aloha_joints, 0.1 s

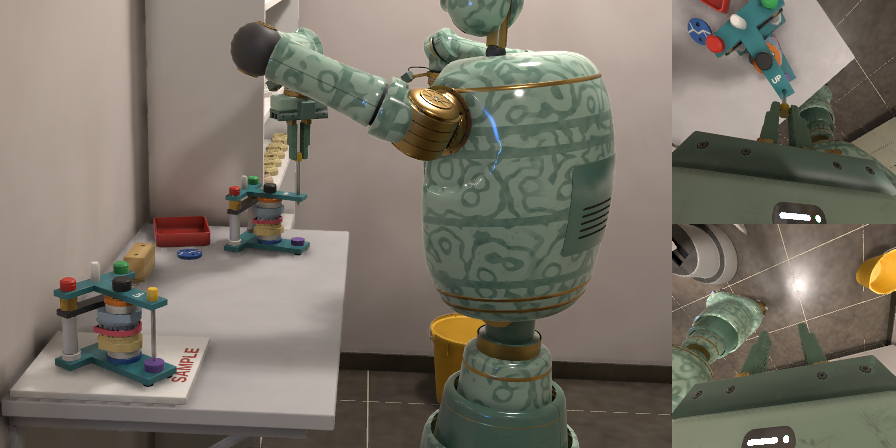R joints 98 72 -77 116 141 -126 60, 415 -351 1042, -1 1 -100, 49 -87 -2, 40. L joints 125 33 -107 108 141 -98 76, 447 130 1062, -1 0 -100, -40 -92 0, 13. Torso joints 308. Base. Camera -849 1653 1486, 59 -76 -28, -78 -62 3
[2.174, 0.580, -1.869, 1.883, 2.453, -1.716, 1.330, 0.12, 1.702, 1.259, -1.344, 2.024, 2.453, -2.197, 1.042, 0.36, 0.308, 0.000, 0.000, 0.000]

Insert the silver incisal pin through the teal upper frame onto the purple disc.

[2.116, 0.586, -1.882, 1.913, 2.367, -1.665, 1.337, 0.00, 1.702, 1.259, -1.344, 2.024, 2.453, -2.197, 1.042, 0.36, 0.308, 0.000, 0.000, 0.000]
